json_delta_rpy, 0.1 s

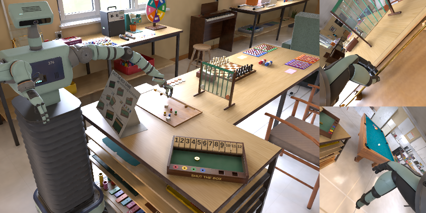R 433 -173 382, 0 0 -100, 100 0 0, 81, tips 13 -10 103, 20 89 104, 5 90 105. L 180 820 27, 0 0 -100, -1 -100 0, 2, tips 13 -31 104, 20 -46 105, 5 -46 105. Base. Camera 1453 -456 973, -64 59 -50, 68 74 1

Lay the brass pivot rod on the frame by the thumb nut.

{"left": {"position": {"x": -0.7, "y": 0.0, "z": 1.4}, "grip": 0.00}}
